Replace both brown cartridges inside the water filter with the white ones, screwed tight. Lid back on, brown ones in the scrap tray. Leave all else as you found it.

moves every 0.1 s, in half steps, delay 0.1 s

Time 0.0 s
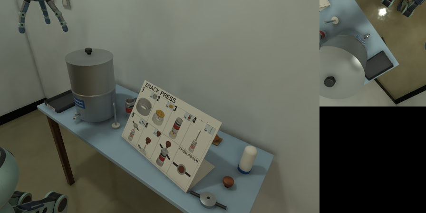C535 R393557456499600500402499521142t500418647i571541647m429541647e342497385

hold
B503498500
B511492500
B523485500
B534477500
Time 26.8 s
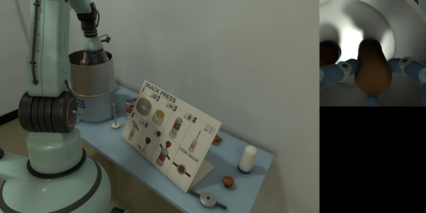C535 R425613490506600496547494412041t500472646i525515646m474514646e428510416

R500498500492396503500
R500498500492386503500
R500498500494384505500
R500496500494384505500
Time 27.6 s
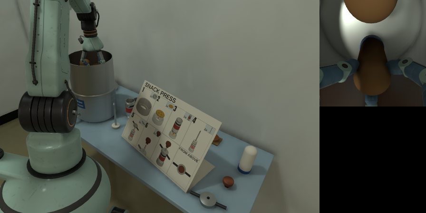C535 R425613490505600497581498558041t500471645i523515645m473513646e428509415

R502496499491384501500
R503494500491382501500
R501494502490384503500
R503494500490384503500i471481482m537484477
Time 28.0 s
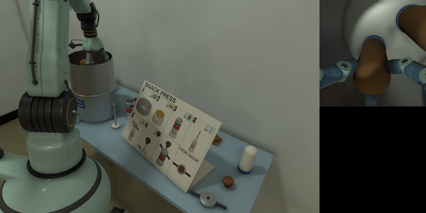C535 R425613490505600497507503600042t500471646i523514644m473513646e428509415

R503494500491384501500
R501494502491384501500
R501494502491382501500
R501494502491384501500t500528486m535484478
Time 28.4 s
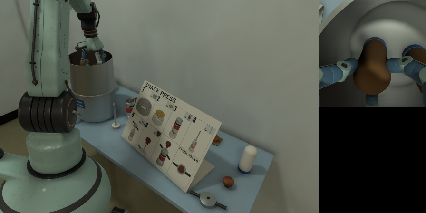C535 R425613490505600497428506569042t500470646i525512645m475513646e428509415

R502494499491384501500
R502492499493384500500i468483482m533484479
R500492500493382500500
R500492500493380500500
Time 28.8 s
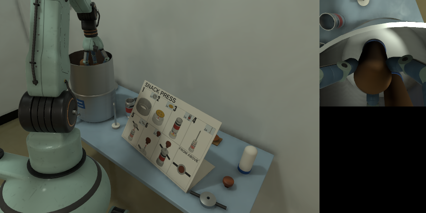C535 R425613490505600496401504488042t500471646i526513645m476514645e428509415

R500492500492382503500
R500492500492384503500i466483480m531482480
R502492499494384502500
R502492499496392501500
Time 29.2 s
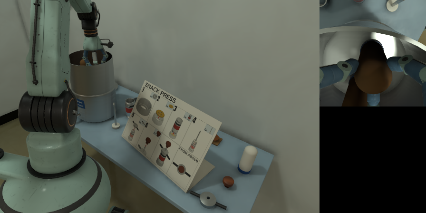C535 R425612490505600496446499416042t500471646i526513646m476515645e428509416

R500492500496404501500
R500492500496432501500
R500492500497470500500
hold
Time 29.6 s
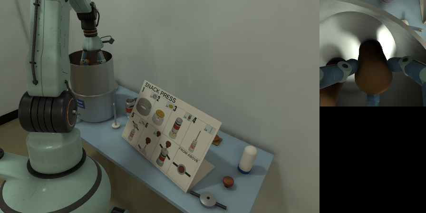C535 R425612490505600495493496400042t500472645i526514646m476515645e428510416

Ri466481479m532480479
hold
Rt500514495i481490492m518489492
Rt500501500i499500500m501500500
Rt500498500i502501500m498501500
Rt500497500i503501500m498501500
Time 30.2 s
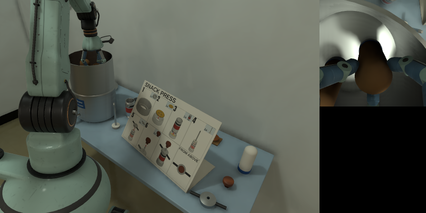C535 R425612490506600495493496400044t500471646i527515647m474516646e428509416

hold
R500500500500500500500
hold
hold
R502496499502518499500
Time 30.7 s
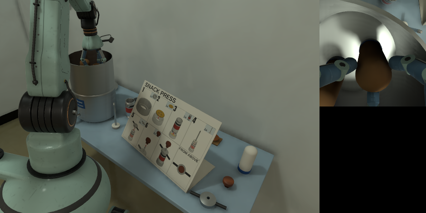C535 R425611490506600496493496400049t500468646i530516647m473516646e428509415

R502488499504550499500
R500486500506582498500
R500490500506604498500
R500496500506614498500t500499500i500501500m499500500
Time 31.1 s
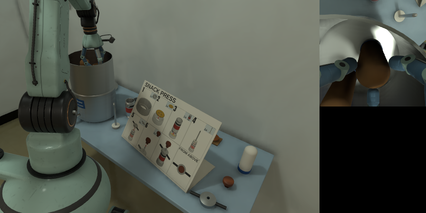C535 R425609490505600496442500419049t500468646i530516647m473517646e428509414

R500498500506616498500t500498500m498501500
R500500500506616498500t500498501
R500500500506618498500t500498501i501501500
R500500500505618496500m499500501
